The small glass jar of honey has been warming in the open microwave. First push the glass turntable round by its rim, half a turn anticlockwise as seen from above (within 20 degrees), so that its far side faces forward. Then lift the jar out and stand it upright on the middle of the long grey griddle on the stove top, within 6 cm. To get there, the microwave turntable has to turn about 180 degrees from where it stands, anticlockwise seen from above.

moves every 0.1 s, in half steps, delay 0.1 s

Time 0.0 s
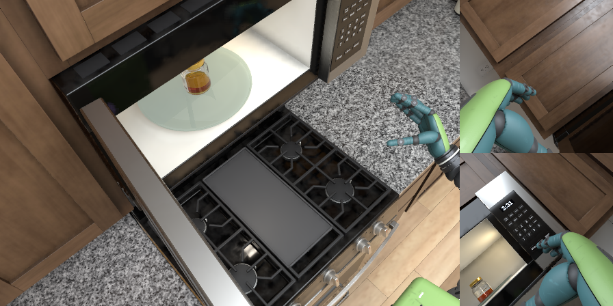C556 R583695398403487521524464590096t515488623i521606624m504606625r487607622l472604602e676779358 L447695269501482598599515502096t515512623i521394624m504394625r487393622l472396602e443789220

hold
Rt507504501i500503499m500501500
Rt537527501i501509496m500509499r500504499
Rt558557487i503525486m500522495r499513495l497504497
Rt550582467i505530479m500539482r497528485l494509493
Rt510587453i505528478m500535479r496531480l490516486
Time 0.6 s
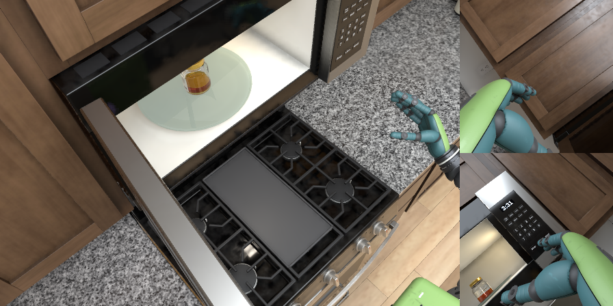C556 R583695398403487521524464590088t552512624i522615620m504617624r487612620l471605602e676779358 L447695269501482598599515502096t515512623i521394624m504394625r487393622l472396602e443789220

Rt485561464i503516485r496521484l491516485
Ri501505495l494508492
Rt488510495i498497503m501500500
Rt495494505i493473521m500478515r500489509l499499501
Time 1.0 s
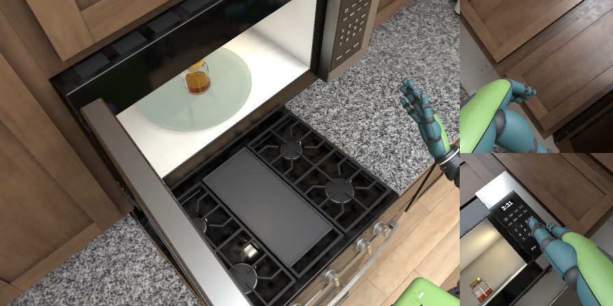C556 R583695398403487521524464590033t563599577i527642599m504651604r483642601l462619590e676779358 L447695269501482598599515502096t515512623i521394624m504394625r487393622l472396602e443789220

Rt492479512i491441528m500425517r503447521l502477512
Rt483465511i493421519m501400482r506409498l511438506
Rt471457501i497439506m502422455r507415458l515425477
Rt473464494m502467456r505453450l511449457
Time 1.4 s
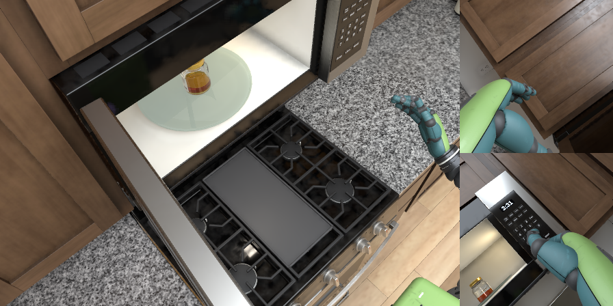C556 R583695398403487521524464590000t550582588i517585629m504576619r486586620l466590605e676779358 L447695269501482598599515502096t515512623i521394624m504394625r487393622l472396602e443789220

Rt481477493i500490498m501494480r502489469l507483466
Rt492490498m500499494l503498487
Rt496497497i500497499m500500498r500500495l501500495
R487498499503500497500t498498498i501494498
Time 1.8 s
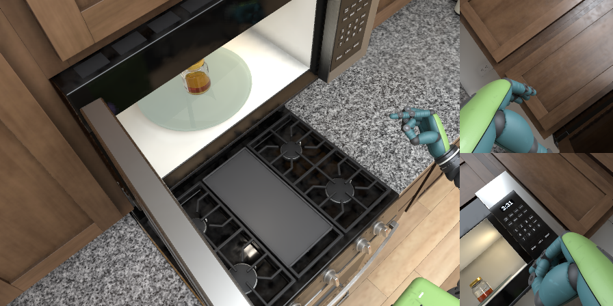C556 R583695398403487521524464590000t523546582i516554626m506543575r490540570l477538563e676779358 L447695269501482598599515502096t515512623i521394624m504394625r487393622l472396602e443789220

R466494498507498490500
R448490498509498484500
R440488497511498483500i500498500e497434524
R439488498512498481500e466462542
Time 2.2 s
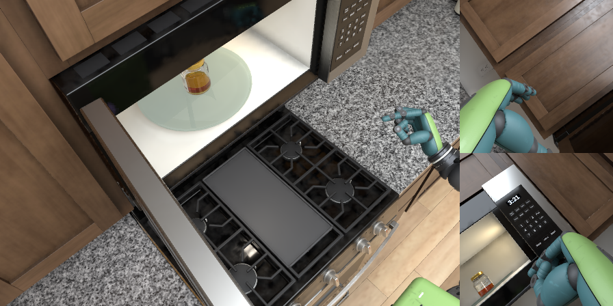C556 R577694398402492519521458589000t522545580i517548624m506544574r490540567l478539560e677771360 L447695269500482598599515502096t515512623i521394624m504394625r487393622l472396602e443789220

R429486497513496477500i499500500e433480561
R411482496515494473500i500501500
R399480494517494470500
R394480491521496468500
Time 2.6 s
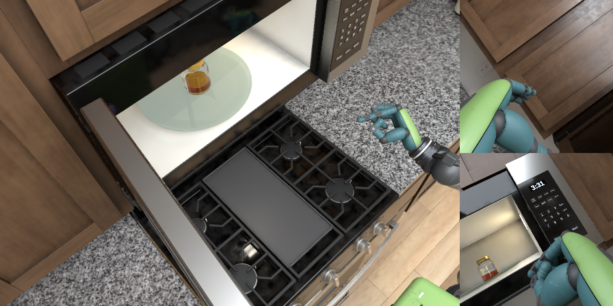C556 R561692398402507517511448585000t521544580i517547624m506544574r490540567l478539560e664764372 L447695269500482598599515502096t515512623i521394624m504394625r487393622l472396602e443789220

R394480491521496468500
R395478493520496470500i500502501
R395478493520496470500
R395480493519496468500
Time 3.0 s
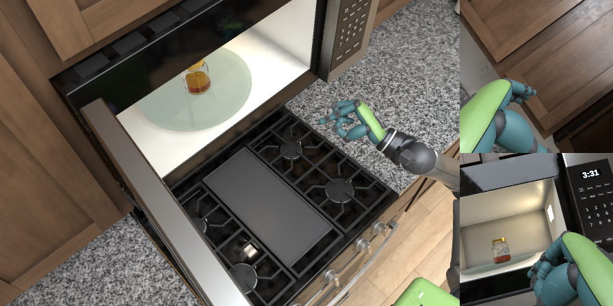C556 R538688396405528516494435576000t521544580i518546624m506544574r490540566l478539560e642754384 L447695269500482598599515502096t515512623i521394624m504394625r487393622l472396602e443789220

R395480493519496468500
R395480493519496471500
R394480494520494470500
R394482494519496468500
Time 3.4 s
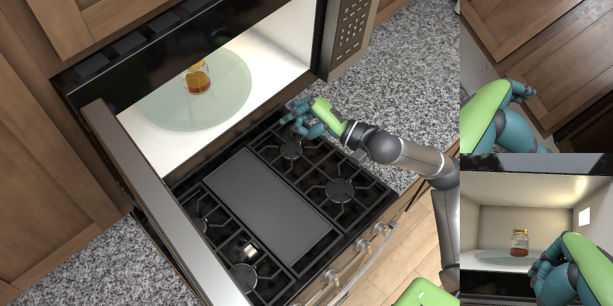C556 R515684395414548519475429565000t521544580i518548625m506544574r490540566l478539560e621741387 L447695269500482598599515502096t515512623i521394624m504394625r487393622l472396602e443789220

R394480494517496470500
R392480493519496471500
R394480494519496471500
R392480493520496470500
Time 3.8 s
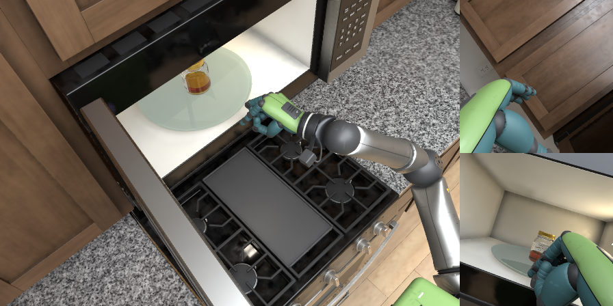C556 R492681393427564524455429554000t521544580i518548625m506544574r490540566l478539560e601726382 L446695269500482598599515502096t515512623i521394624m504394625r487393622l472396602e443789220

R391484497519496471500
R393488504516496474500
R397496514512496481500
R408508529507498490500e412472424
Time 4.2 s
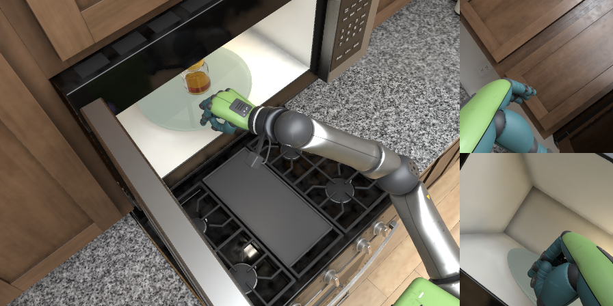C556 R470678393442576531437435543000t521544580i518548625m506544574r490540566l478539560e579712369 L447695269500482598599515502096t515512623i521394624m504394625r487393622l472396602e443789220

R431516537e435480435
R450512533e451486447
R472508521
R488504510
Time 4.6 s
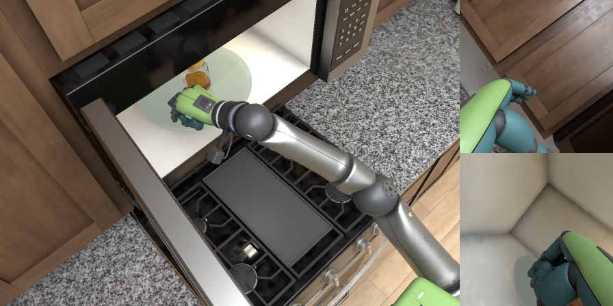C556 R454680398446578533433437540000t521544580i518548625m506544574r490540566l478539560e564706353 L447695269500482598599515502096t515512623i521394624m504394625r487393622l472396602e443789220

R497502506
hold
hold
R497514500499500499500
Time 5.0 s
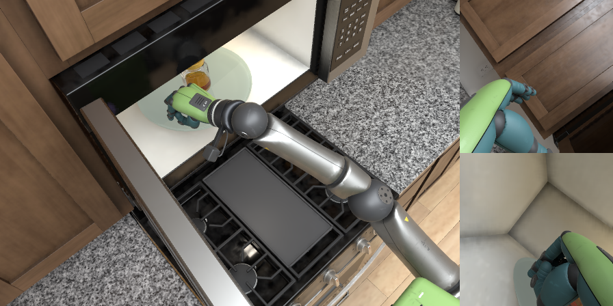C556 R453681400446577533434437540000t521544580i518548625m506544574r490540566l478539560e562706351 L447695269501482598599515502096t515512623i521394624m504394625r487393622l472396602e443789220

R497526500498500496500e510502512
R496528502e513500515
R500520500e512502514
R499520499499500499500e512502514
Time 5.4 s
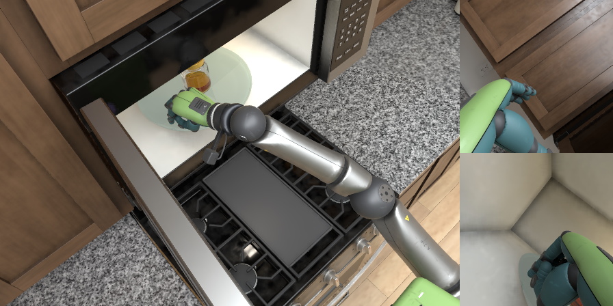C556 R452685400447578532433438540000t521544580i518548625m506544574r490540566l478539560e563707353 L447695269501482598599515502096t515512623i521394624m504394625r487393622l472396602e443789220

R500518500e512500511
hold
Ri500498499
hold
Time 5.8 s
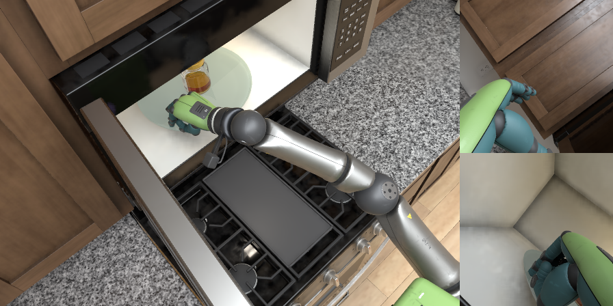C556 R452687399447579532433438541000t521544580i517550625m506544574r490540566l478539560e565707356 L447695269501482598599515502096t515512623i521394624m504394625r487393622l472396602e443789220

Ri500497499
hold
R499508501i499500500
R510506498i500499500
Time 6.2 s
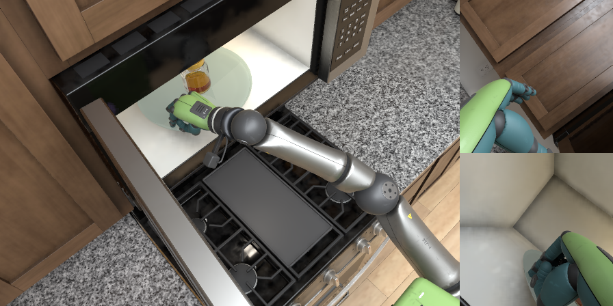C556 R452687399447579532433438541000t521544580i517548625m506544574r490540566l478539560e566707356 L447695269501482598599515502096t515512623i521394624m504394625r487393622l472396602e443789220

R525506496i500498499e543486524
R544506494499502499500i500496499
R558506494497504497500
R571506500498506496500i500498499
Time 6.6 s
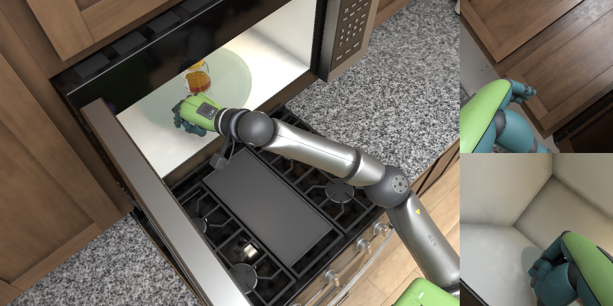C556 R457687398447579532433438541000t521544580i517550625m506544574r490540566l478539560e574704360 L447695269501482598599515502096t515512623i521394624m504394625r487393622l472396602e443789220

R580506508497508494500i500496499
R580506520496510496500
R575506528497510497500i501493498
R562506530498510496500i501495498
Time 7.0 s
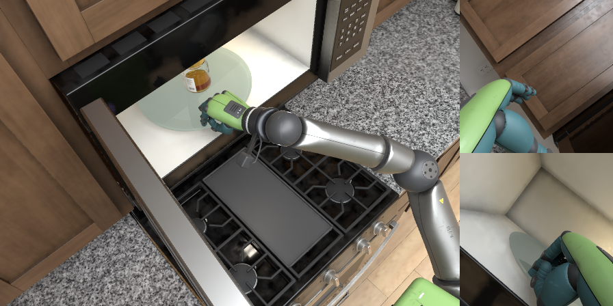C556 R474687399450580534434440546000t521544580i517549625m506544574r490540566l478539560e590701367 L447695269501482598599515502096t515512623i521394624m504394625r487393622l472396602e443789220

R549506529498510496500
R533508523i500498499
R520508516499504499500
R510508510i500499500
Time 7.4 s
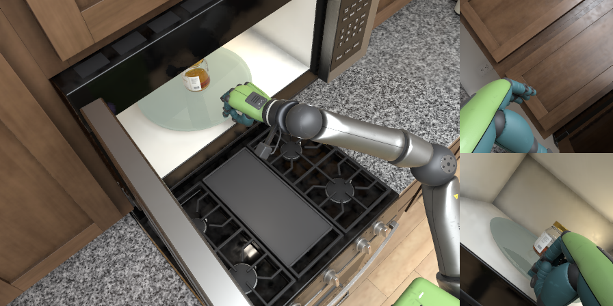C556 R485687405454581536437441550000t521544580i517548624m506544574r490540566l478539560e599701370 L447695269501482598599515502096t515512623i521394624m504394625r487393622l472396602e443789220

hold
hold
R499506501i500496499
R499504501
R499494501i501495498
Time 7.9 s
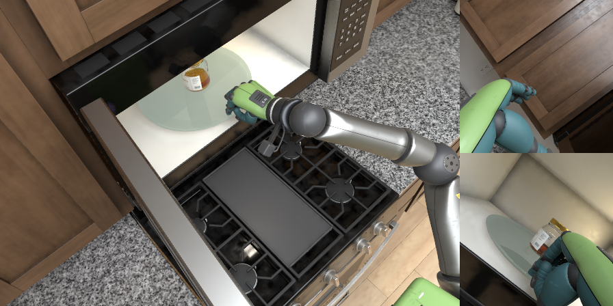C556 R486687406454581536437441551000t521544580i517549625m506544574r490540566l478539560e600701370 L447695269501482598599515502096t515512623i521394624m504394625r487393622l472396602e443789220

R496480499501500499500
R484470491501498499500i501495498
R470468480501494501500i500500501
R441480470501490501500i500502501
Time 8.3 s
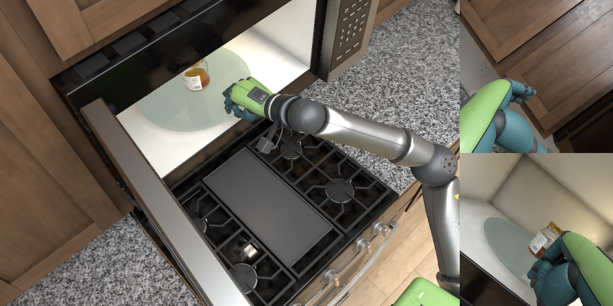C556 R485683405454581536436442551000t521544580i518544623m506544574r490540566l478539560e597700368 L447695269501482598599515502096t515512623i521394624m504394625r487393622l472396602e443789220

R418490465501488501500i499504501
R410500471503488503500
R416508482502490504500i499502501
R446522494500494503500
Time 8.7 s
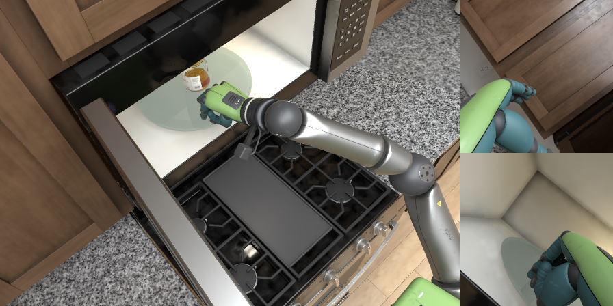C556 R469681399451580533433440544000t521544580i518546624m506544574r490540566l478539560e583700362 L446695269500482598599515502096t515512623i521394624m504394625r487393622l472396602e443789220

R473530497
R494528500
R499524501
R500514500
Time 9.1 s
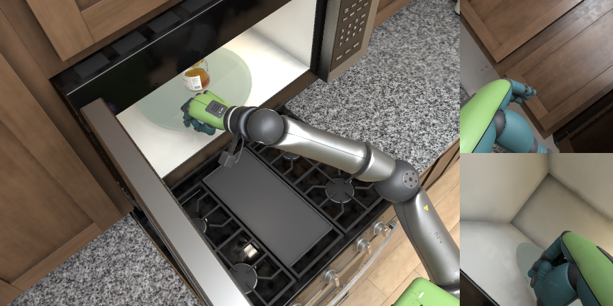C556 R462686398449580532433440543000t521544580i517548624m506544574r490540566l478539560e577703361 L447695269501482598599515502096t515512623i521394624m504394625r487393622l472396602e443789220

hold
R499506501500500500500
hold
hold
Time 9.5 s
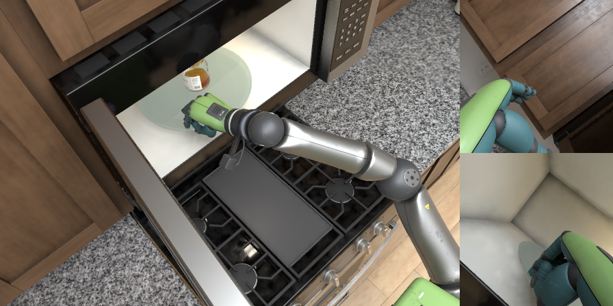C556 R462687397448579532433439542000t521544580i517550625m506544574r490540566l478539560e578703362 L447695269501482598599515502096t515512623i521394624m504394625r487393622l472396602e443789220

R513506504
R527504503499502499500i501497499
R543504507498506496500
R556506511498508496500i501496499
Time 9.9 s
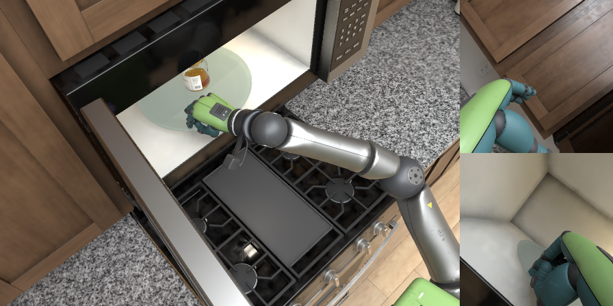C556 R464687397448579532433439543000t521544580i517550625m506544574r490540566l478539560e581703364 L447695269501482598599515502096t515512623i521394624m504394625r487393622l472396602e443789220

R567506519498508496500i500497499
R576506530497510497500i500496499
R574506541497512497500i500496498
R568506550500514497500
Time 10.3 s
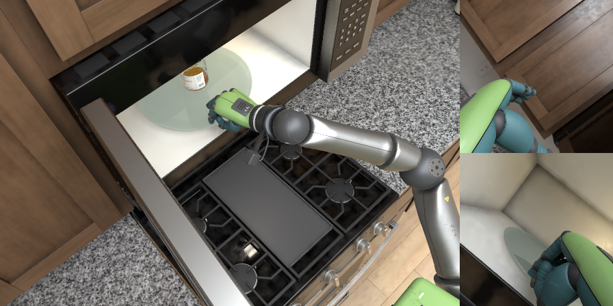C556 R478687401452580535435440547000t521544580i517549625m506544574r490540566l478539560e594701368 L447695269501482598599515502096t515512623i521394624m504394625r487393622l472396602e443789220

R563506558500516497500
R556506566499516499500
R547508573499514499500
R537508581500514500500
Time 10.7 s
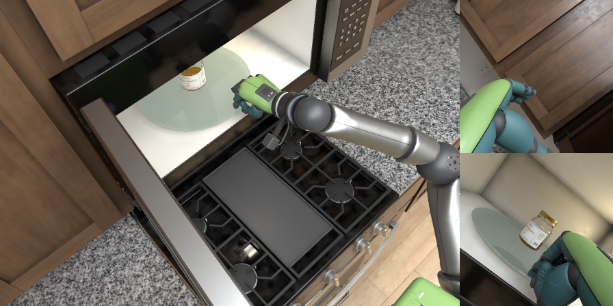C556 R492687413456581540440441554000t521544580i517547624m506544574r490540566l478539560e603702371 L447695269501482598599515502096t515512623i521394624m504394625r487393622l472396602e443789220

R526506587500514500500i500499500
R515506587503512500500
R502508583503510500500
R495508582501510501500
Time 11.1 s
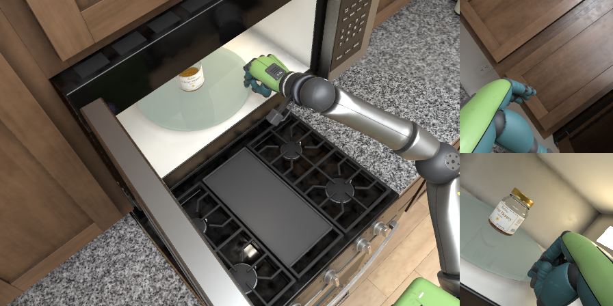C556 R498687430459580544446440559000t521544580i517547624m506544574r490540566l478539560e602704372 L447695269501482598599515502096t515512623i521394624m504394625r487393622l472396602e443789220

R486506568501506501500
R484506556501504501500
R486504542501504501500
R488506530
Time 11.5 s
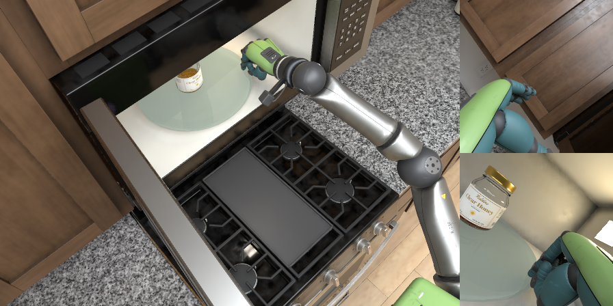C556 R496687444460579546449439561000t521544580i517548624m506544574r490540566l478539560e592707371 L447695269500482598599515502096t515512623i521394624m504394625r487393622l472396602e443789220

R494506516
hold
hold
R500492503i500499500
